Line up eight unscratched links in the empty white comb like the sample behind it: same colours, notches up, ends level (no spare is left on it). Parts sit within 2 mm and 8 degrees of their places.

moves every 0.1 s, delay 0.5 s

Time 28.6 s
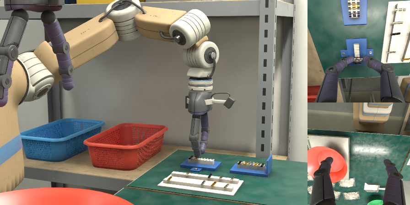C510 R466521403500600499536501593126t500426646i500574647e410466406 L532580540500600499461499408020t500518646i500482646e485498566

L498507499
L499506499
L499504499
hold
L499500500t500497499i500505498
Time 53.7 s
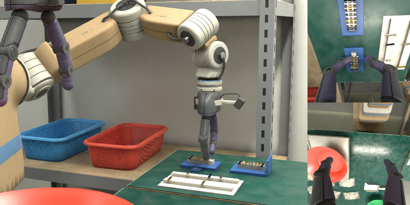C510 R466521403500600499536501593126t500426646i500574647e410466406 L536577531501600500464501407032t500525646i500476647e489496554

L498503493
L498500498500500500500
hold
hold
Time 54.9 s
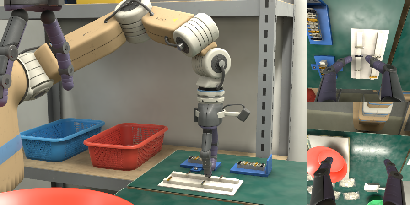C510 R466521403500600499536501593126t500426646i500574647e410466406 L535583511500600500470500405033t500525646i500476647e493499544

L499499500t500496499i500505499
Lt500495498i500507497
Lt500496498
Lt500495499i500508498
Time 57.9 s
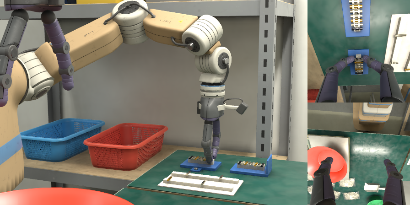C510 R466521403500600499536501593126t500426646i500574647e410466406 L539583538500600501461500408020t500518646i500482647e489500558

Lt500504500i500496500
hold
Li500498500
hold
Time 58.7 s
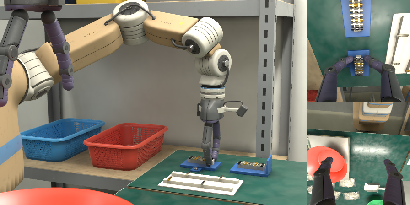C510 R466521403500600499536501593126t500426646i500574647e410466406 L539583538500600500461500408029t500523647i500477647e489500558

L497479500i500485500
L496473501t500508500
L493469502i500496500
L490468503500499500500
L489469504
L489472504500500500500
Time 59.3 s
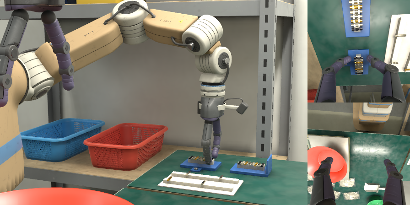C510 R466521403500600499536501593126t500426646i500574647e410466406 L538580538500600500461500408051t500535646i500467646e488498558

L491479502
L493485501
L495492501
hold
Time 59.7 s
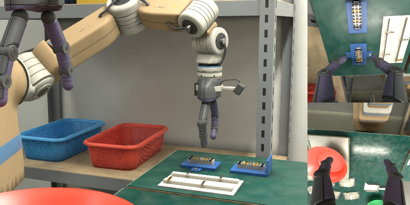C510 R466521403500600499536501593126t500426646i500574647e410466406 L536567539500600500462500407062t500540646i500461647e484491558

hold
hold
hold
hold
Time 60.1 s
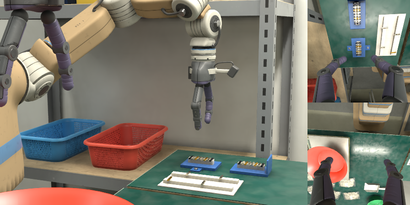C510 R466521403500600499536501593126t500426646i500574647e410466406 L533559540500600500462500408062t500540646i500461647e482488558

hold
hold
hold
hold
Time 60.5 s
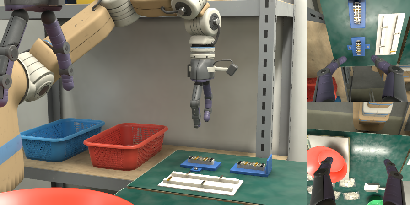C510 R466521403500600499536501593126t500426646i500574647e410466406 L533559540500600500462500408062t500540646i500461647e482488558

hold
hold
hold
hold
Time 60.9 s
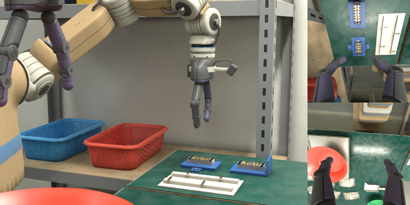C510 R466521403500600499536501593126t500426646i500574647e410466406 L533559540500600500462500408062t500540646i500461647e482488558

done
